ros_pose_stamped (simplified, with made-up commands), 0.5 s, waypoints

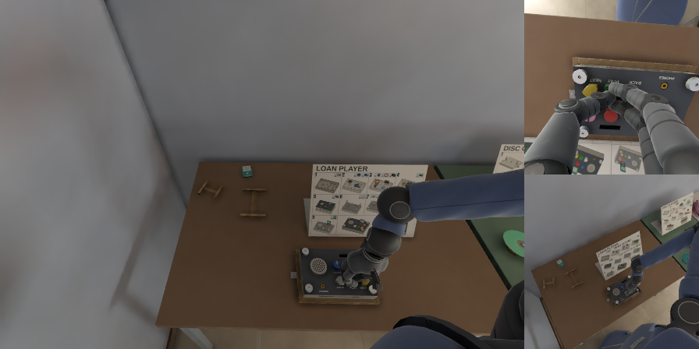R 362 -389 84, 0 0 -100, 24 97 0, 0, tips 0 -4 174, 15 4 176, -15 5 176. Base. Camera 130 -26 925, 66 -15 -74, -23 -97 0
pose: {position: {x: 0.3619, y: -0.3894, z: 0.0842}, orientation: {x: -0.123, y: -0.992, z: 0.000, w: 0.000}}
gripper: {position: 0.0000}
thumb: {thumb_x: 0.0000, thumb_y: -0.0042, thumb_z: 0.1737}
index: {index_x: 0.0152, index_y: 0.0042, index_z: 0.1760}
middle: {middle_x: -0.0152, middle_y: 0.0047, middle_z: 0.1758}
base: {forward: 0.0000, left: 0.0000, turn_left: 0.000}

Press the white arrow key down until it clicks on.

pose: {position: {x: 0.3640, y: -0.3798, z: 0.0980}, orientation: {x: -0.123, y: -0.992, z: -0.001, w: 0.001}}
gripper: {position: 0.0006}
thumb: {thumb_x: 0.0000, thumb_y: 0.0170, thumb_z: 0.1610}
index: {index_x: 0.0152, index_y: -0.0127, index_z: 0.1671}
middle: {middle_x: -0.0152, middle_y: -0.0109, middle_z: 0.1680}
base: {forward: 0.0001, left: 0.0000, turn_left: 0.001}
